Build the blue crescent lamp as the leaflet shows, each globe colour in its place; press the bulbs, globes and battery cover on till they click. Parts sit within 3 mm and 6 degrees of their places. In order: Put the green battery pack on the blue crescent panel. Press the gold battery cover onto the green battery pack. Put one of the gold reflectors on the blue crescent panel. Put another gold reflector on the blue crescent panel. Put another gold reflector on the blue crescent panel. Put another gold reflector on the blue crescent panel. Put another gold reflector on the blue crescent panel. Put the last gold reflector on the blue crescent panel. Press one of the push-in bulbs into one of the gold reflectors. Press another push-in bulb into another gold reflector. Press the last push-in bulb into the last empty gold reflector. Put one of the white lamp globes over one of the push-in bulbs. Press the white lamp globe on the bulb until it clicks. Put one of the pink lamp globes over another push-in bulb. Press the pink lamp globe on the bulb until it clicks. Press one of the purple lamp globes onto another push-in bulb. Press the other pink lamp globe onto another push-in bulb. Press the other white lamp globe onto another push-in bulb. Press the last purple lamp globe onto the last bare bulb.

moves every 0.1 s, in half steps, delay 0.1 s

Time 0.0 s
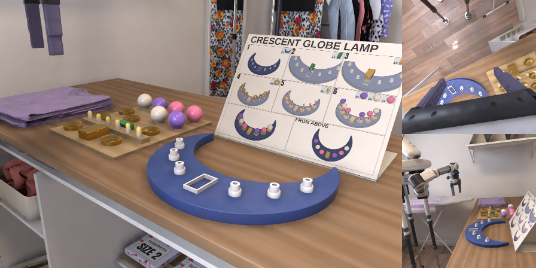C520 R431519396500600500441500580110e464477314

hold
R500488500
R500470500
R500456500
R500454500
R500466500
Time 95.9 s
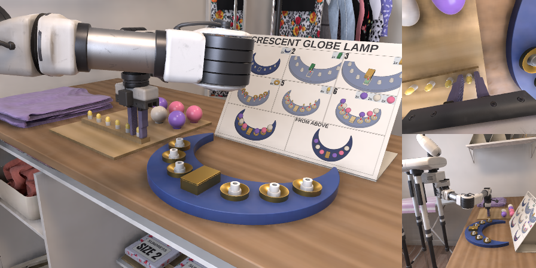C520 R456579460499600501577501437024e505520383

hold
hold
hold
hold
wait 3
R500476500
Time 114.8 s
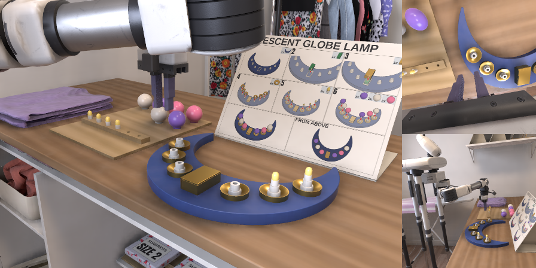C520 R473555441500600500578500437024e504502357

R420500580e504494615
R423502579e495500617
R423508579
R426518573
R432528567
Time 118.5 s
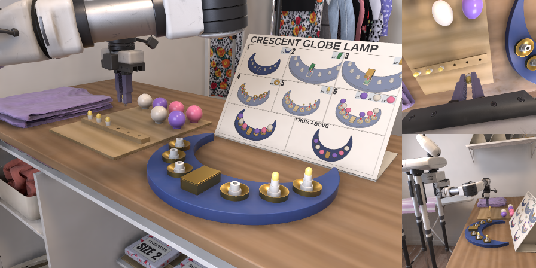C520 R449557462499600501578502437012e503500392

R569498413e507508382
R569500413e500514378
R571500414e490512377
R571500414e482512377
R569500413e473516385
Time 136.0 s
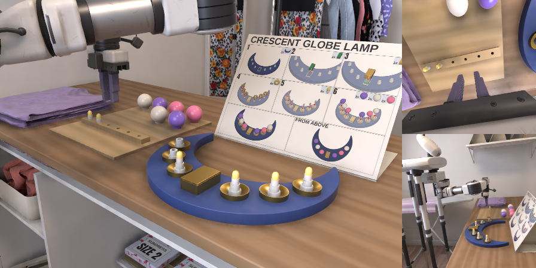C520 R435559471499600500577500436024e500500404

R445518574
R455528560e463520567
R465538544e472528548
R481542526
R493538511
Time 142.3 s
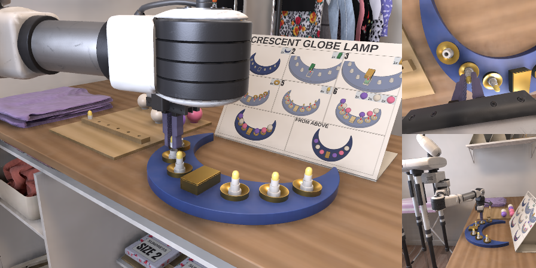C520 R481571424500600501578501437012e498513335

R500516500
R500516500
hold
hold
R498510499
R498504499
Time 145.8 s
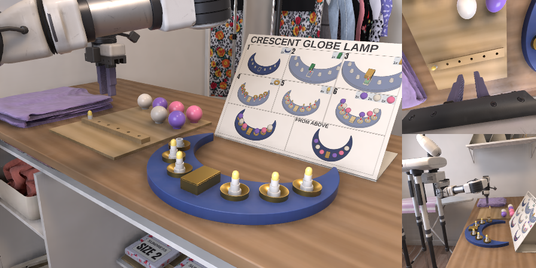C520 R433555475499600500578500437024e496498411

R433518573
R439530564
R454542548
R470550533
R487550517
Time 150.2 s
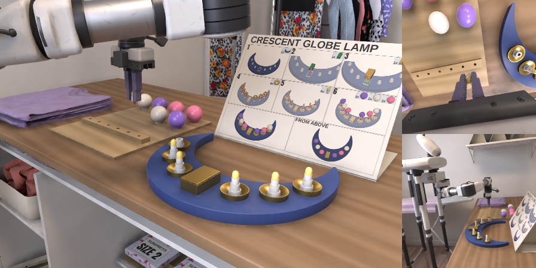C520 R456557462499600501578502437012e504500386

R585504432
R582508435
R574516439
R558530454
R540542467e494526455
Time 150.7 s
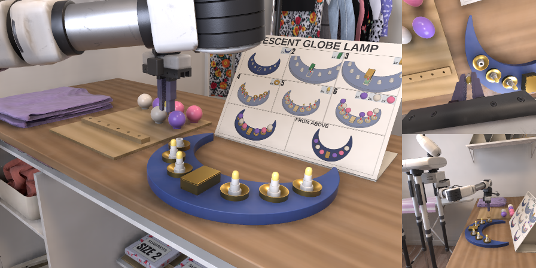C520 R478558445499600501578501437012e504503358

R521544483e497530481
R508540494501500498500
R500530500
R500518500
R500508500
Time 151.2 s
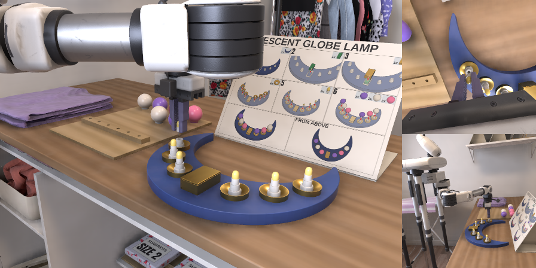C520 R483569441500600501578501437012e504509352

hold
hold
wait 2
R500502500
R498506499
R498510499
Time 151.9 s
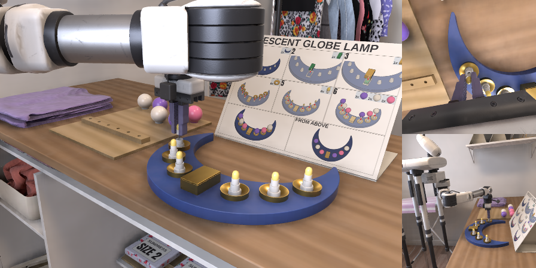C520 R483570441500600501578501437012e504510352

R500514500
R500516500
R500518500
R500516500
R500518500
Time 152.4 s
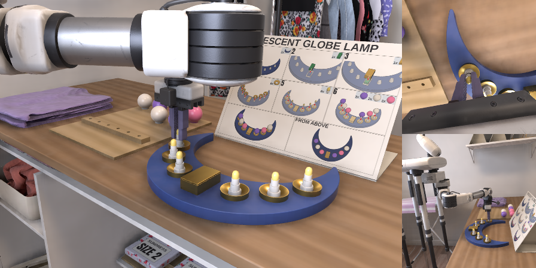C520 R483573441500600501578501437012e504511352

R500520500
R498516499
R498510499
R498506499
R498504499
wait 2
R500500500
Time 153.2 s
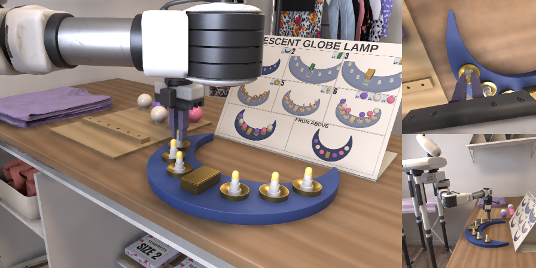C520 R483573441500600501578501437012e504511352

hold
hold
hold
R500500500500500500512
hold
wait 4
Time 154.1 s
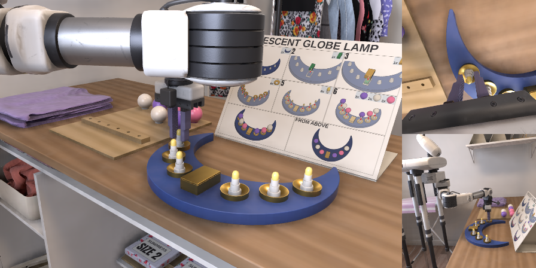C520 R483573441499600501578501437024e504511352

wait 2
R500480500
R497456503500500500536
R494434515
R489426534
R481438561
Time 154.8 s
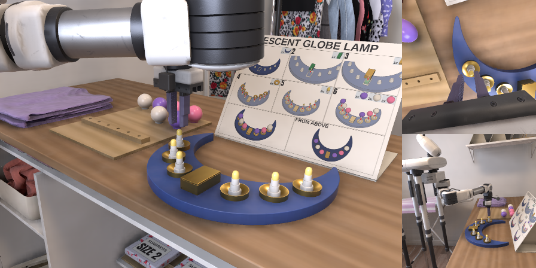C520 R483563443500600501578501437024e504507354

R474460580
R469480591
R470490595
R470496595
R470500594
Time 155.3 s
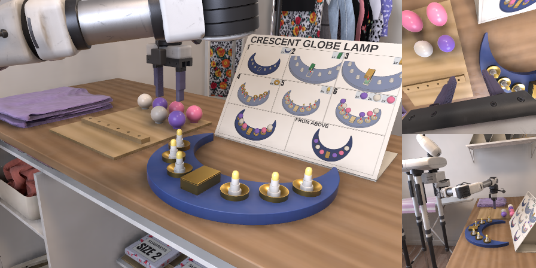C520 R475555465499600500578501437060e505500377

R469504593
R469506593
R472512590
R476520582
R480532565
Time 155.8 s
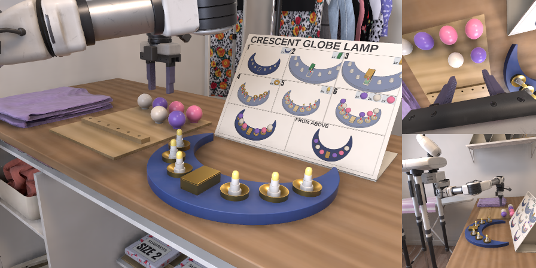C520 R467556490499600500578501437060e500500403

R485542546
R493542525e491528525
R497536510e497524512
R499528502e502520501
R500516500e499508502
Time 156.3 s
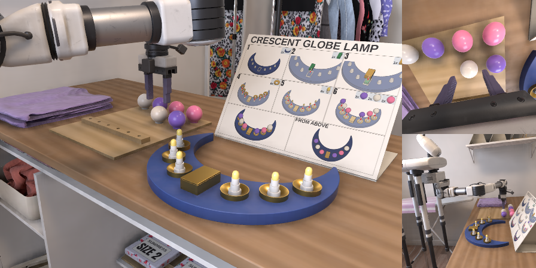C520 R464566498499600500578501437060e496506414

R500508500e500502500
Re499502502
hold
hold
hold
R501516498
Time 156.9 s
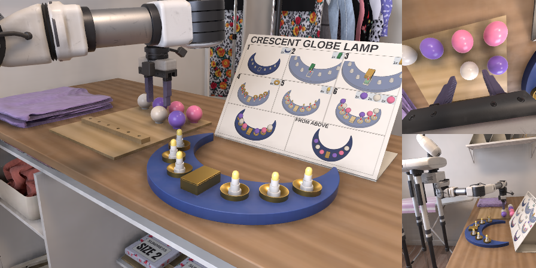C520 R464568498499600500578501437060e496507414

R501532498500502500500
R501542498
R500542500500500500500
R500534500
R500522500
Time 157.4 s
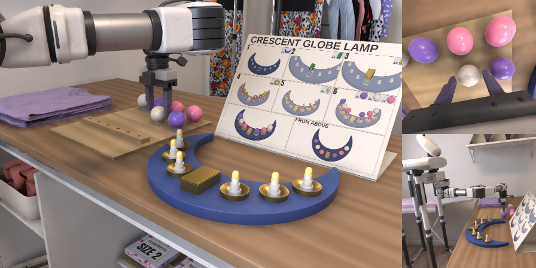C520 R464576498498600500577501436060e496511414

R500512500
hold
R500502500
R500500500500500500460
R500500500500500500460
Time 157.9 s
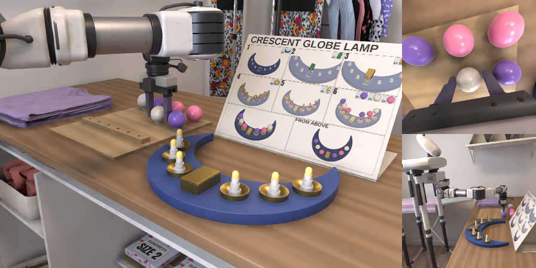C520 R464579498499600500577501437060e496512414

R500500500500500500460
R500500500500500500460
R500500500500500500490
R500500500500500500490
R500500500500500500490
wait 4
R500476500
R501448498
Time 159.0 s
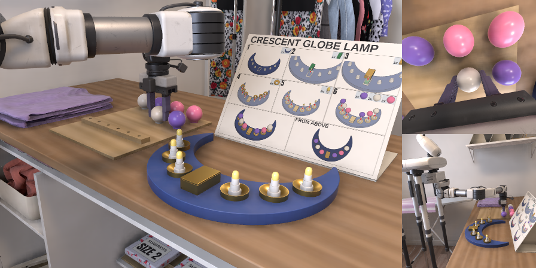C520 R464579498499600500577501437048e496512414

R506420491
R516408479
R532416457
R549436435
R559464421
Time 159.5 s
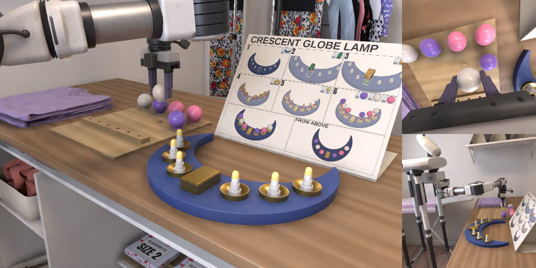C520 R468560493499600501577501437048e498502408

R563484413e527502410
R565494412
R568500411
R568500411
R565500412
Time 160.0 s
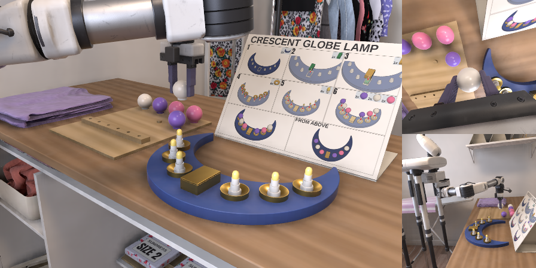C520 R485555471499600501577501437048e505501382

R565500412
R566500410
R566500410
R566500410e484512413
R566500410
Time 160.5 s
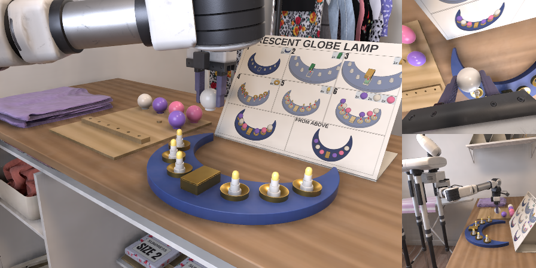C520 R503554447499600501577501437048e504502357

R566500410
R566500410
R566500410
R565500412
R567500413
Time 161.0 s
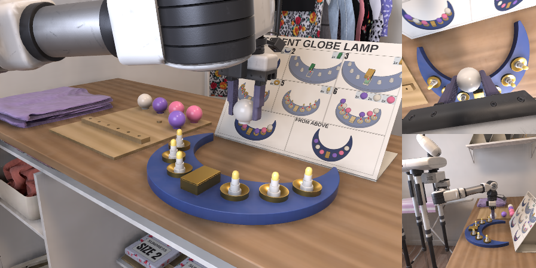C520 R521555423499600501577501437048e498504336

R568502411
R566504410
R560510415e480514466
R556520424
R542536443
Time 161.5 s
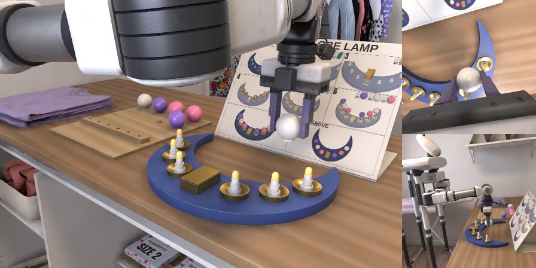C520 R538555400500600501577501437048e491506323

R526550464
R513550483
R504542495
R500528500
R498518501
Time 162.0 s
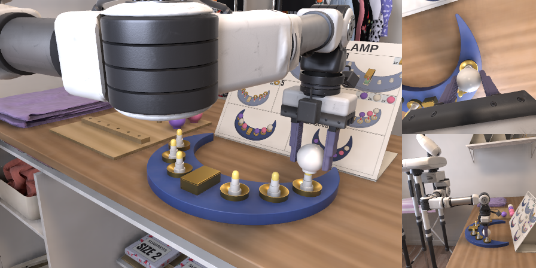C520 R545567391500600501577501437048e489511320

hold
R500502500
hold
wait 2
R500502500
R502506501
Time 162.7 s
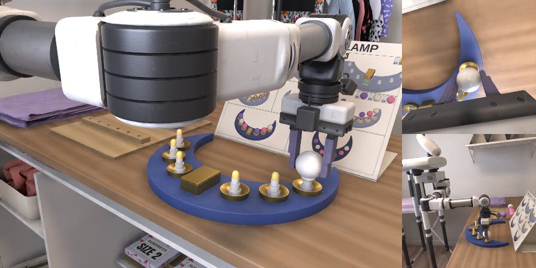C520 R545569391500600501577501437048e489513320

R502510501
R499514502
R498520499
R498530499
R498538499
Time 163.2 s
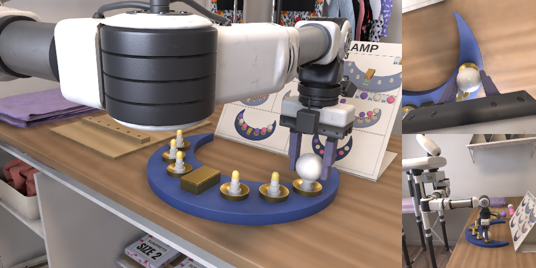C520 R545570391501600502577501437048e489513320

R498542501498500501500
R493536502
hold
R491522502
R489516503
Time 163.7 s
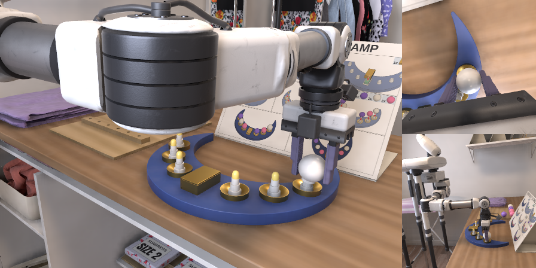C520 R546572391502600501577499436048e489514320

R489514503
hold
hold
R500500500500500500500
hold
hold
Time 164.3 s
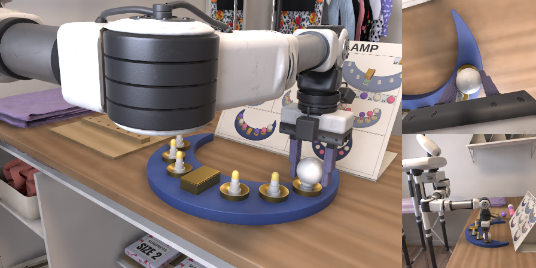C520 R546573391502600500577499437048e489514320

hold
R500500500500500500512
hold
hold
hold
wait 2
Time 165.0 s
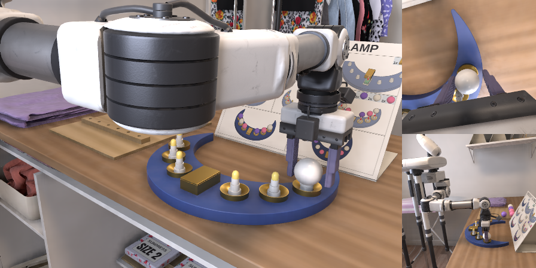C520 R546573391502600500577499437060e489514320

hold
hold
R495498503503500505500
R492494506504500507460
R495496505503500505460
R498498501499498502460
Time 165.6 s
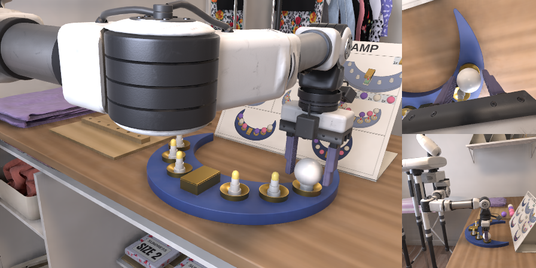C520 R545572392499600502577502437060e489514320

R500500500500498500500
R500500500500500500460
R500500500500500500490
R500502500500500500490
R500508500500500500490
R498514499
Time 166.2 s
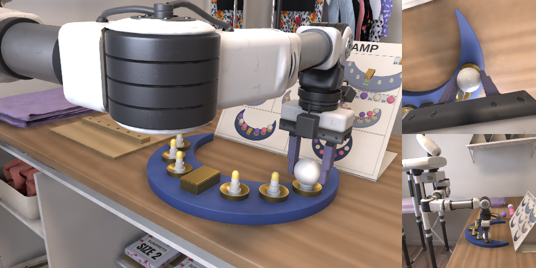C520 R545572392498600502578502437048e489514321

R498522499
R498528499
R498528499
R498526501
R498518501
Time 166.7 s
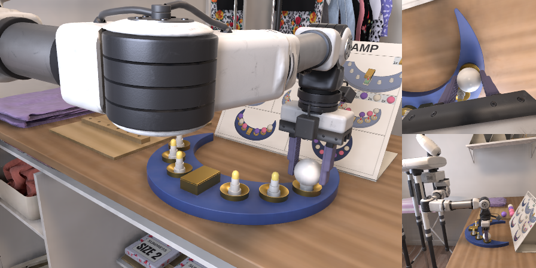C520 R545573392499600502578502437048e489515320

R498510501
R498508501
hold
hold
R500500500500500500500
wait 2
